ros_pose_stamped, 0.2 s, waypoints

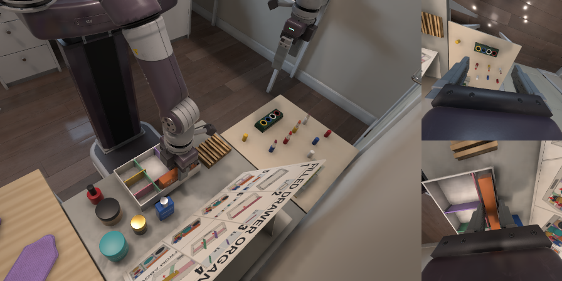R 511 -88 59, 0 -1 -100, 100 1 0, 31. L 485 340 247, 0 0 -100, -13 99 0, 94. Base. Camera 776 -300 645, -39 48 -79, 67 74 12
right_pose: {position: {x: 0.5110, y: -0.0879, z: 0.0589}, orientation: {x: 0.703, y: 0.711, z: -0.001, w: 0.003}}
right_gripper: {position: 0.0314}
left_pose: {position: {x: 0.4853, y: 0.3400, z: 0.2473}, orientation: {x: -0.065, y: 0.998, z: 0.002, w: 0.002}}
left_gripper: {position: 0.0940}
base: {forward: 0.0000, left: 0.0000, turn_left: 0.000}

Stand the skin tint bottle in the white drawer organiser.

right_pose: {position: {x: 0.5145, y: -0.0936, z: 0.0799}, orientation: {x: 0.703, y: 0.711, z: -0.001, w: 0.002}}
left_pose: {position: {x: 0.4851, y: 0.3399, z: 0.2474}, orientation: {x: -0.065, y: 0.998, z: 0.002, w: 0.002}}
base: {forward: -0.0001, left: 0.0000, turn_left: 0.000}
